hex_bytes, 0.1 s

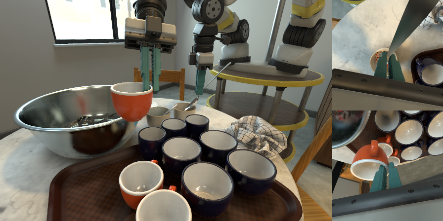R -32 99 346, 3 82 -57, 96 13 24, 8. L 125 184 606, 2 99 14, 3 14 -99, 7. Camera 324, 0 40 91, 100 -1 0

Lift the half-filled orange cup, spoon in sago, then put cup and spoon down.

86C84E7357AD7EE791FFF7D28018667EE83F7FDFFF
